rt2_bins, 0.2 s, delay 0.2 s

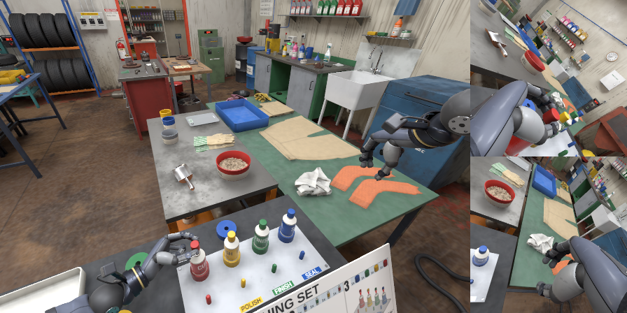R 537 -343 1221, 1 0 -100, 100 4 1, 32, tips 15 23 124, 24 71 126, 6 71 125, -10 41 66, -22 40 59. L 461 113 1008, 14 -99 -4, -99 -14 0, 18, tips 15 -30 124, 24 -63 125, 6 -64 125, -10 -43 56, -22 -42 51. Base. Head 0 35. Camera 138 0 1539, 82 0 -57, 0 -100 0

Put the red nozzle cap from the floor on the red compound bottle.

0 128 128 128 128 128 128 168 128 128 128 128 128 128 128 128 128 128 128 128 128 128 128 128 128 125 128 128 128 245 128 128 128 128 128 128 128 128 128 128 128 128 128 128 128 128 128 128 128 128
